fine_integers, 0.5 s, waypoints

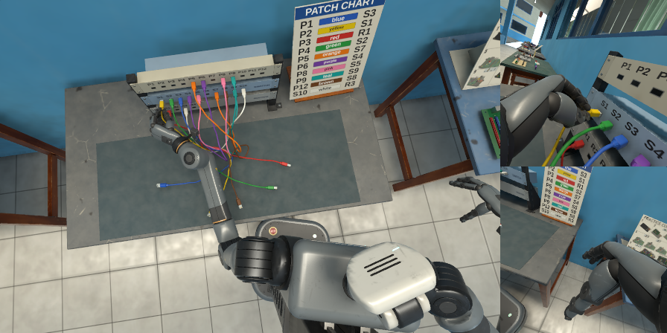R 306 -421 224, -7 30 -95, 98 18 -1, 96, tips 17 -13 122, 29 106 123, 6 107 125, -18 107 121. L 504 606 196, 89 28 -35, 19 -94 -27, 0, tips 15 -39 124, 24 -54 124, 6 -49 123, -13 -41 64. Base. Camera 128 240 1196, 21 3 -98, 12 -99 0
30571,-42092,22439,-18487,-22138,-2708,9600,1689,-1281,12190,2907,10606,12346,560,10710,12458,-1798,10693,12104,50408,60631,19633,-23413,-169,-15497,0,1487,-3939,12367,2412,-5399,12420,560,-4937,12324,-1319,-4057,6403,0,0,0

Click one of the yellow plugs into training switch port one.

30848,-42075,22330,-18483,-22117,-2651,9600,1682,-1266,12195,2905,10593,12350,560,10697,12462,-1797,10676,12109,52612,60438,19174,-23517,1,-15470,0,1753,-4820,12110,2339,-5005,12293,560,-4881,12291,-1315,-4056,6371,-13,0,8
